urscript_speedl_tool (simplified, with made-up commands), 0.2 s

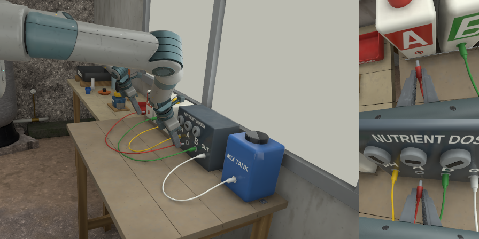R 36 528 1151, 32 87 37, 48 19 -86, 13. L -176 527 1525, 36 88 32, 49 12 -86, 13. Base. Camera 591, 3 34 94, 100 -9 0

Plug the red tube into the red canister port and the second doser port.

right: speedl(in_tool([0.021, -0.014, 0.016, -0.01, 0.01, -0.06]), a=5)
right: rq_move(255)
left: speedl(in_tool([0.024, 0.014, 0.009, 0.02, -0.03, 0.02]), a=5)
left: rq_move(255)
set_base([0.000, 0.000, 0.00])
